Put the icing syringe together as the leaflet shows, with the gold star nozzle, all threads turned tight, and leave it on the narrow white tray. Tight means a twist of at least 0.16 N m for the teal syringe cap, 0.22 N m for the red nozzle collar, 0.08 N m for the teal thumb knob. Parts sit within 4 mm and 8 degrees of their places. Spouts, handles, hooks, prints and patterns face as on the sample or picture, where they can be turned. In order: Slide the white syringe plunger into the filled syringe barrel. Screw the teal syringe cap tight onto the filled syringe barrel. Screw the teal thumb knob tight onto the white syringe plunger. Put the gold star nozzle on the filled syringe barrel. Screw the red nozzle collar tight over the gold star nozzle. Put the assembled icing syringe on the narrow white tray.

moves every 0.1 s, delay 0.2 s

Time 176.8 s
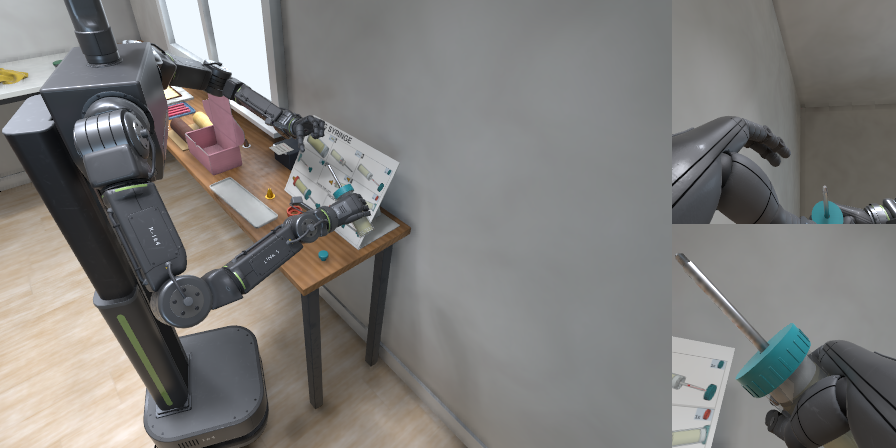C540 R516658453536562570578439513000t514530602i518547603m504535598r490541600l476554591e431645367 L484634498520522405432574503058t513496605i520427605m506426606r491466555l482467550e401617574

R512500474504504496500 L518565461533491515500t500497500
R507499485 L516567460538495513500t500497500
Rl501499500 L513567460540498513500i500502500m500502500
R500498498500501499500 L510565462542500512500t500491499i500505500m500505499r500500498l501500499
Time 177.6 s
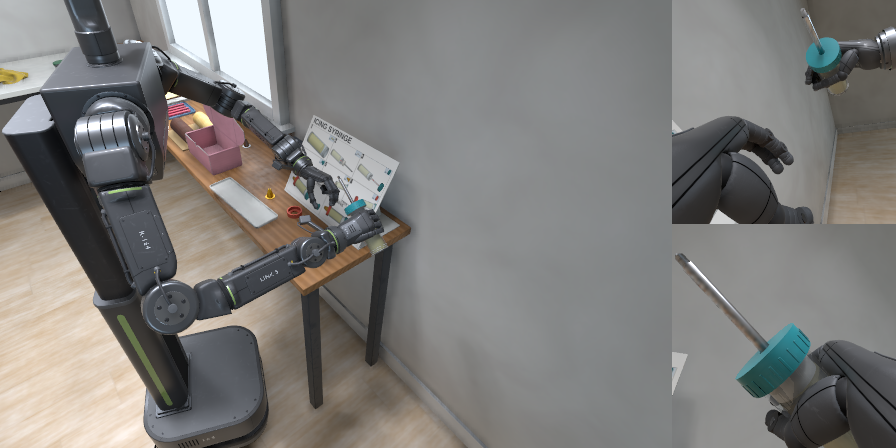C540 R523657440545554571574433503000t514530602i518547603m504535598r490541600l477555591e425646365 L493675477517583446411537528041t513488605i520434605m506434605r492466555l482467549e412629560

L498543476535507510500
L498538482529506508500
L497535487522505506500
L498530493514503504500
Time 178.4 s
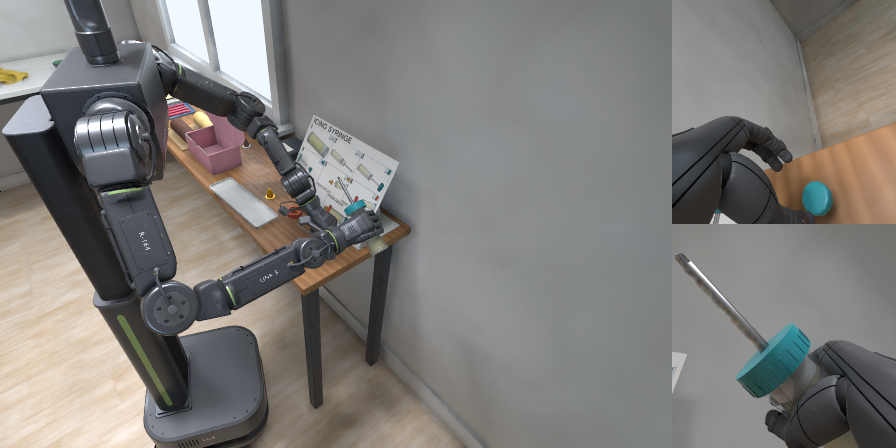C540 R523657440545554571574433503000t514530602i518547603m504535598r490541600l477555591e425646365 L493702467499600500413499549046t513490605i520431605m506431605r492466556l483467550e432629535

hold
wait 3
R498498502
R498498503
hold
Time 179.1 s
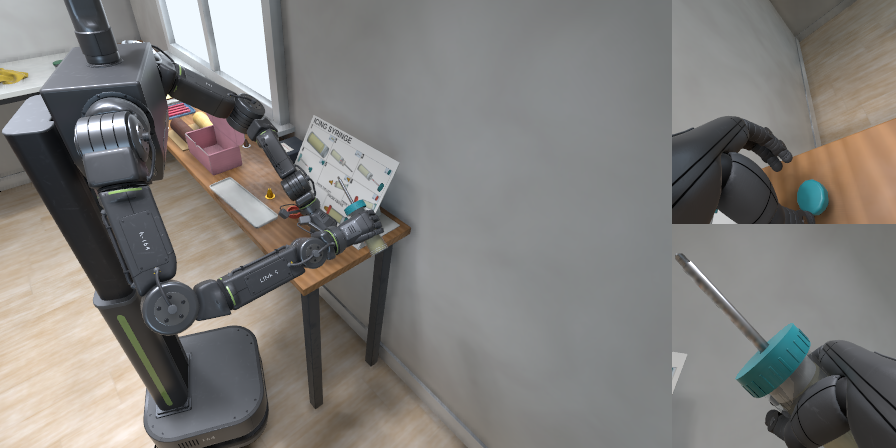C540 R523657440545554571574433503000t514530602i518547603m504535598r490541600l477555591e425646365 L493704466499600500413499549046t513490605i520431605m506431605r492466556l483467550e432630534

hold
hold
hold
L498505501
L497510501
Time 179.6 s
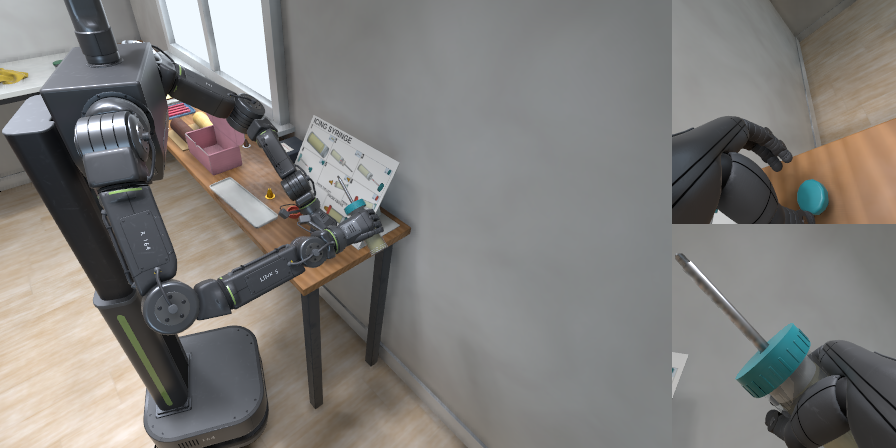C540 R523657441545554571574433503000t514530602i518547603m504535598r490541600l477555591e425646365 L493704467499600500413499549046t513490605i520431605m506431605r492466556l483467550e432630534

L497516501
L497518501
L498518501
L498515501
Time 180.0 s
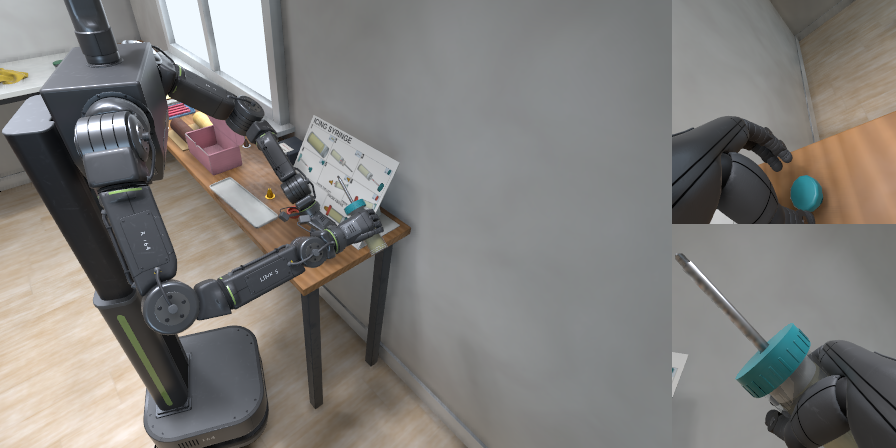C540 R523657441545554571574433503000t514530602i518547603m504535598r490541600l477555591e425646365 L492707467499600500413499549046t513490605i520431605m506431605r492466556l483467550e431631533

hold
L498504501
hold
Lt500497500i500503500m500503500
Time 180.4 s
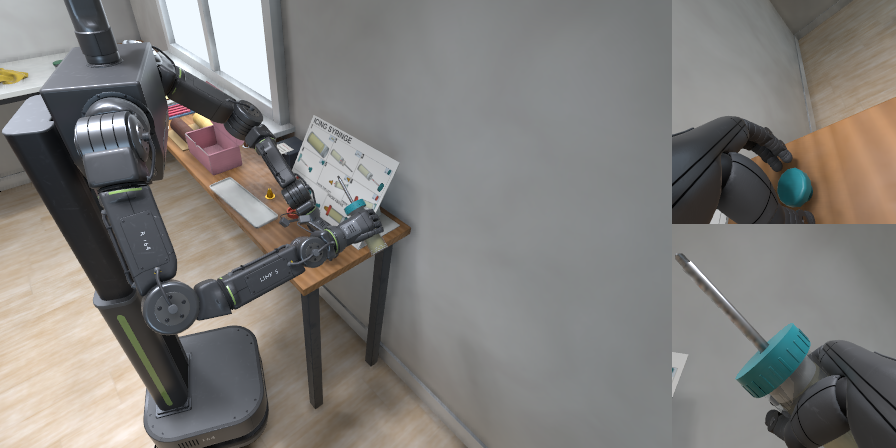C540 R523657440545554571574433503000t514530602i518547603m504535598r490541600l477555591e425646365 L492712467499600500413499549046t513490605i520431605m506431605r492466556l483467550e430634531

Lt500495500i500505500m500505500
Lt500495500i500505500m500505500
L499499500t500495500i500505500m500505500
Lt500495500i500505500m500505500
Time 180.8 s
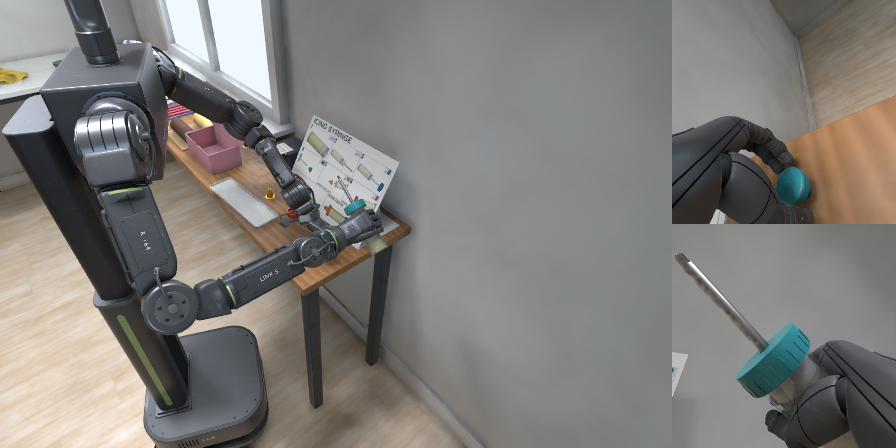C540 R523657441545554571574433503000t514530602i518547603m504535598r490541600l477555591e425646365 L492712467499600500413499549039t513487605i520435605m506435605r492466556l483467550e430634531

Lt500496500i500505500m500505500
Lt500495500i500505500m500505500
Lt500495500i500505500m500505500
Lt500500499i500505500m500501500
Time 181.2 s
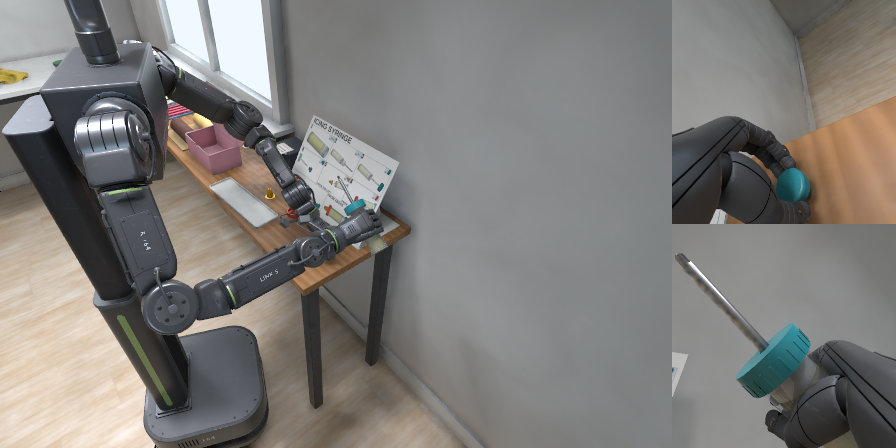C540 R523657441545554571574433503000t514530602i518547603m504535598r490541600l477555591e425646365 L492712467499600500413499549028t513482605i520441605m506441605r492466556l483467550e430634530

Lt500494499i500502500m500502499
Lt501486497i499504499m500505498r500500498l500500499
Lt502479495i499507498m499508497l500500498
Li499508497r500500497
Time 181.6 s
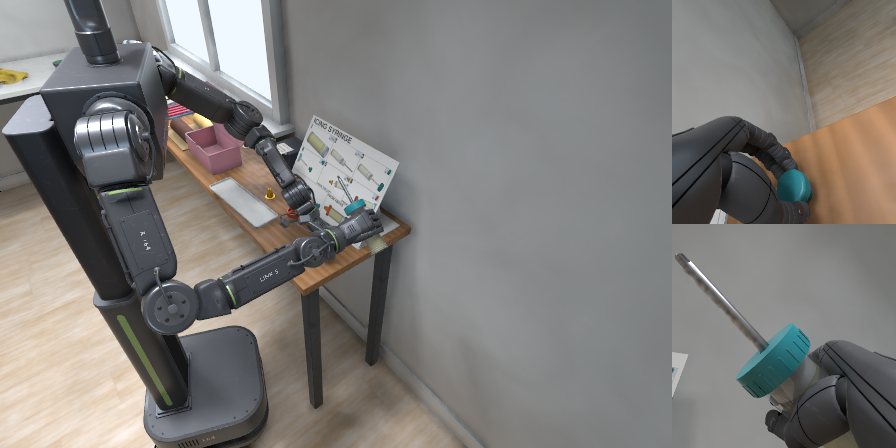C540 R523657441545554571574433503000t514530602i518547603m504535598r490541600l477555591e425646365 L492712467499600500413499549027t512482605i520443606m506442606r492466556l483467550e430634531

Lt502480494i499510497m499510496l500500498
Lt502481494r500500498l500500498
Lr500500498
Lr500500498l500500498
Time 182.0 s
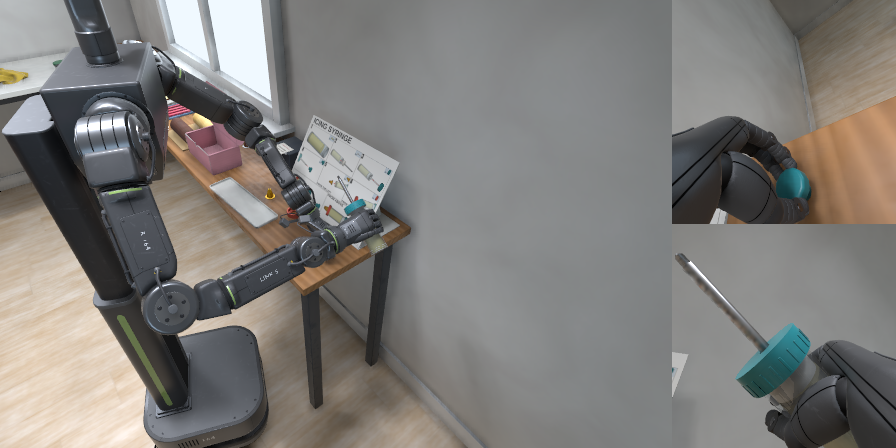C540 R523657441545554571574433503000t514530602i518547603m504535598r490541600l477555591e425646365 L492712467499600500413499549024t513479605i520443605m505443605r492466552l482467547e430634531

hold
Lt501481495r500500498l500499498
L498495501
L498489501
L499478501r500499498l500499499
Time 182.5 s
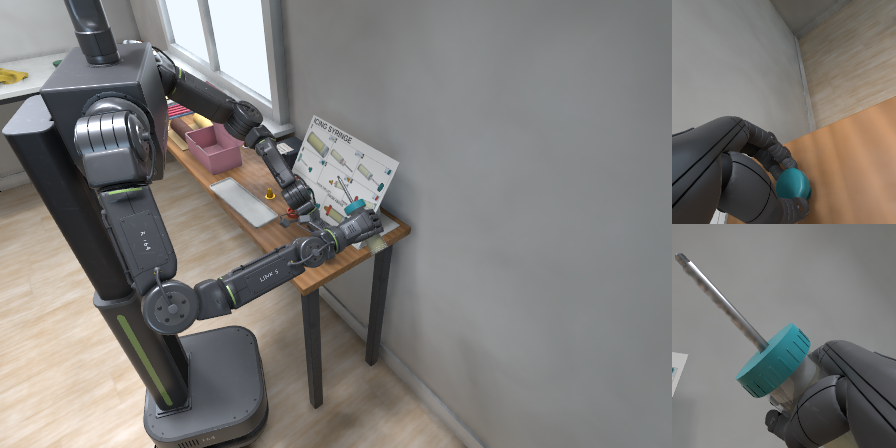C540 R523657441545554571574433503000t514530602i518547603m504535598r490541600l477555591e425646365 L492712467499600500413499549024t513479605i520443605m504443605r492467550l482466545e430634530

L499466501
L499456502497498500500
L497452504492495500500e500483527
L496451509485491500500t501481494i498510497m501510497r500499499l500500499
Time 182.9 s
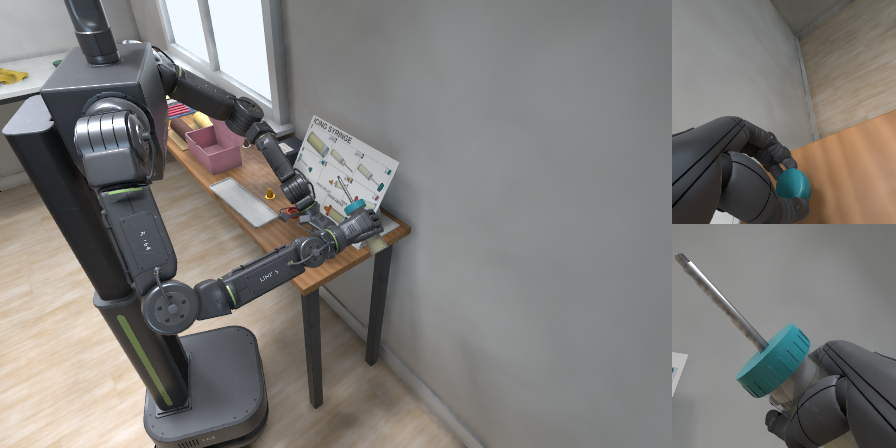C540 R523657441545554571574433503000t514530602i518547603m504535598r490541600l477555591e425646365 L492705467499600500413499549024t513479605i520443605m504443605r492466548l482465543e431632533

L495451514478487500500
L495447521472483499500
L496442527468480498500
L496437534467478496500
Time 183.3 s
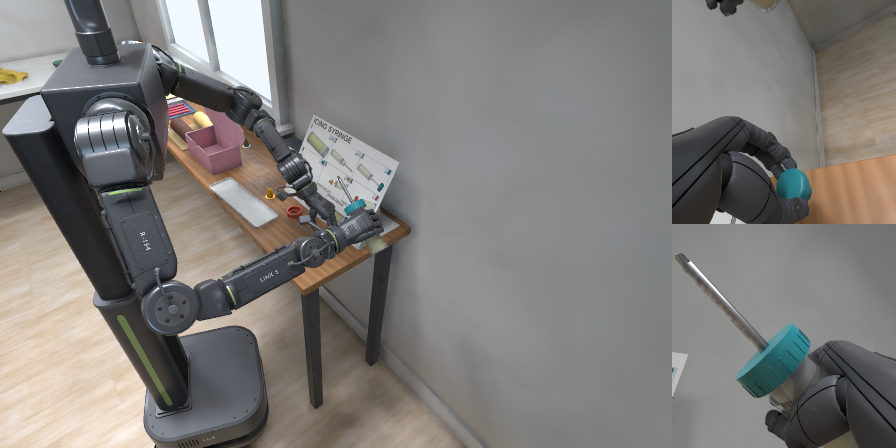C540 R523657440545554571574433503000t514530602i518547603m504535598r490541600l477555591e425646365 L492689469500599484408506539024t513479605i520443605m506443605r492465547l482465543e429628543

L496433539467478494500
L495432543470478492500e450502537
L494432545472480491500
R498499504499500501500 L492433545476481489500
